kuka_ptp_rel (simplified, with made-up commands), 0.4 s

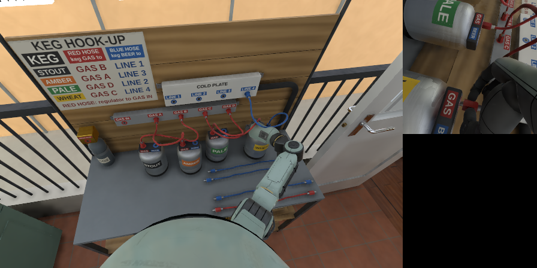R joints 44 30 60 72 -66 -152, 727 -344 221, 86 -28 -43, 34 93 9, 5, tips 20 39 129, 25 70 130, 8 54 76, -14 52 68. Torso joints 699. Base. Camera 105 -5 953, 63 -5 -78, -9 -100 0

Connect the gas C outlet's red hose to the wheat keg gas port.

PTP_REL {A1 0.24, A2 0.61, A3 -2.37, A4 1.14, A5 0.23, A6 -1.87}
GRIP(0.0)
